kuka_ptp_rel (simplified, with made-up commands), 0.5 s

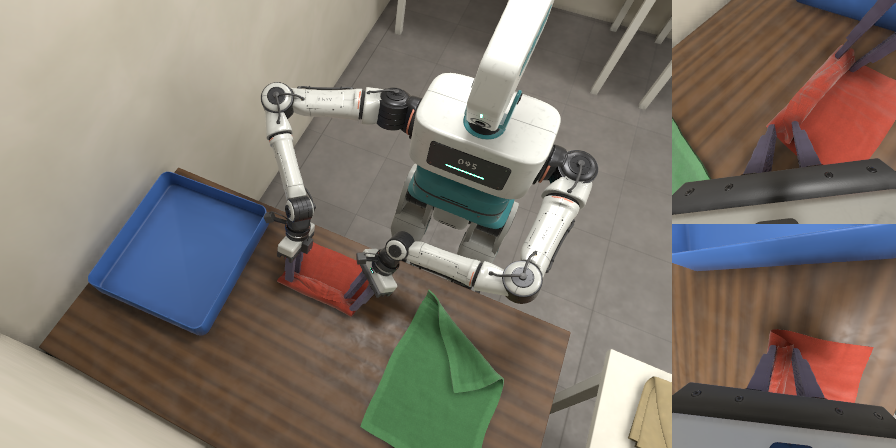R joints 101 70 -121 113 -111 56 -39, 478 -351 39, 33 0 -94, -94 2 -33, 30. L joints 79 0 -100 90 -132 65 -120, 479 -154 40, 45 -31 -84, -65 -76 -7, 30. Torso joints 350. Base. Camera 917 47 1371, -42 -23 -87, -45 89 -2

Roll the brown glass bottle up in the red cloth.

R: PTP_REL {A1 1.02, A2 0.03, A3 0.64, A4 -0.45, A5 2.88, A6 1.69, A7 -1.88}
L: PTP_REL {A1 0.64, A2 0.20, A3 0.60, A4 0.71, A5 0.87, A6 0.61, A7 -0.07}
